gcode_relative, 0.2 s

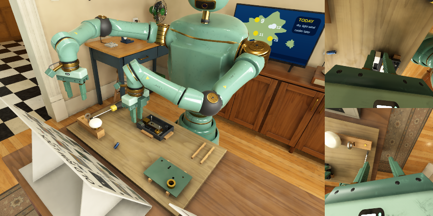R 599 -280 127, 0 0 -100, 41 -91 0, 55. L 475 -57 51, 0 1 -100, -100 1 0, 24. Base. Camera 939 426 551, -66 -50 -56, -62 78 4

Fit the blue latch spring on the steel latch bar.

T1 G91 G1 X3.1 Y38.8 Z-3.0 A0.0 B0.0 C0.0 S52.2
T2 G91 G1 X1.9 Y4.5 Z33.7 A0.1 B0.0 C1.0 S24.4
